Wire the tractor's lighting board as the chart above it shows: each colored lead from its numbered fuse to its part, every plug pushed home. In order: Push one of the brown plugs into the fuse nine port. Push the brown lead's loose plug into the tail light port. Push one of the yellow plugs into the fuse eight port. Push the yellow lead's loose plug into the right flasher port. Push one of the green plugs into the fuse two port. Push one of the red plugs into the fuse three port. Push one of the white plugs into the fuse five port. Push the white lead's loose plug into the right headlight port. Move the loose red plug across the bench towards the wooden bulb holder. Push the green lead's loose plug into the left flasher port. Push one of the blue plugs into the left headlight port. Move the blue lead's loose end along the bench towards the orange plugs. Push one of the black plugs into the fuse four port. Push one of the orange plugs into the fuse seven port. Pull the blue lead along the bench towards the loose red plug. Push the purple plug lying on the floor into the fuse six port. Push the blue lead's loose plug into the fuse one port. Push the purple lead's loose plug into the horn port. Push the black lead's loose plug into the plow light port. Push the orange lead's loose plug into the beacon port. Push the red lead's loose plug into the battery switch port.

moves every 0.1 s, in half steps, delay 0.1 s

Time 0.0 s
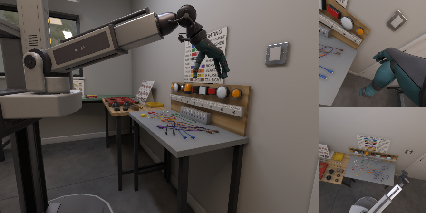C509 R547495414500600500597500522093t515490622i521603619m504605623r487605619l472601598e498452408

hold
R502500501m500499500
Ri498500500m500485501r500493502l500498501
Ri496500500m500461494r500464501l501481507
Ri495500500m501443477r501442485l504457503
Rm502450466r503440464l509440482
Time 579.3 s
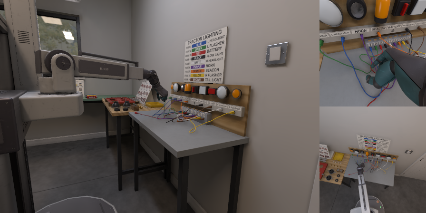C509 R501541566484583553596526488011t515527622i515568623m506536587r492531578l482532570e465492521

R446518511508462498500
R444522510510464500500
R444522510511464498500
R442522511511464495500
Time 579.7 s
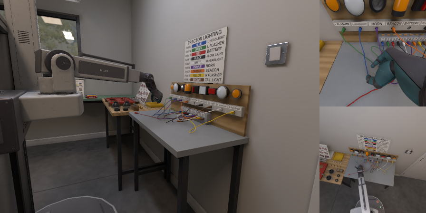C509 R490544568473581552596525512011t515527622i515568623m506536587r492531578l482532570e461496518

R440522512512466494500
R438526513513466492500
R436528514512466489500
R435528513514468488500
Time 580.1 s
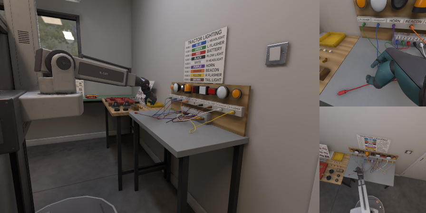C509 R476549571464578551591517538011t515527622i515568623m506536587r492531578l482532570e455502514

R432530514515470486500
R433532512514470483500
R436534512513472482500
R447532510511478484500
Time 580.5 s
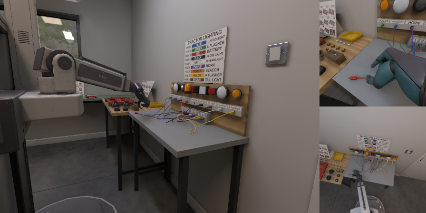C509 R461555574462578550581501559011t515527622i515568623m506536587r492531578l482532570e446511511

R459530506509484487500
R473526503506490492500
R486522503501494496500
R494512501
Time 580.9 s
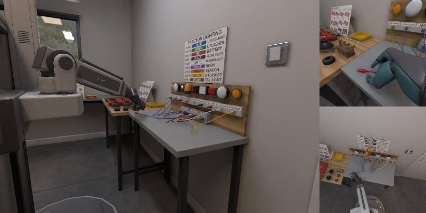C509 R453562575464578551574491567011t515527622i515568623m506536587r492531578l482532570e440519510

R500504500500500500500
hold
hold
R498504520502488501500
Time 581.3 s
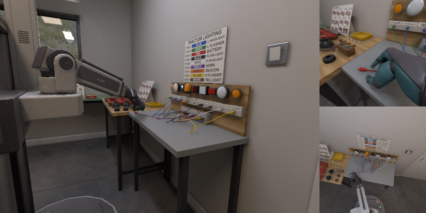C509 R453562575464578551574490567011t515527622i515568623m506536587r492531578l482532570e439520510

R493508541502478501500t501501500i500499500
R494518547502474501500t500505500i500496499
R495524538502476501500i500495499
R497528525500484500500t500504500
